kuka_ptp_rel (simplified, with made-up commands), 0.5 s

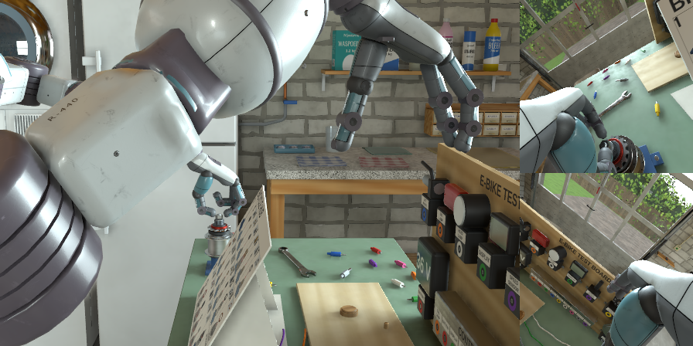R joints 92 61 -44 108 -112 94 -144, 693 -367 474, 0 0 -100, 100 0 0, 119, tips 21 -14 152, 30 130 154, 6 130 155. L joints 81 88 -80 120 55 -49 46, 582 467 142, -2 1 -100, -100 -2 2, 7, tips 24 -38 133, 26 -78 135, 9 -54 93. Torso joints 521. Base. Camera 389 -1052 584, 19 96 -21, 98 -19 1

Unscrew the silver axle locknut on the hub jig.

R: PTP_REL {A1 0.00, A2 0.03, A3 0.01, A4 0.05, A5 0.02, A6 0.01, A7 0.02}
L: PTP_REL {A1 -0.67, A2 -0.86, A3 1.94, A4 -8.65, A5 35.88, A6 5.22, A7 -57.14}
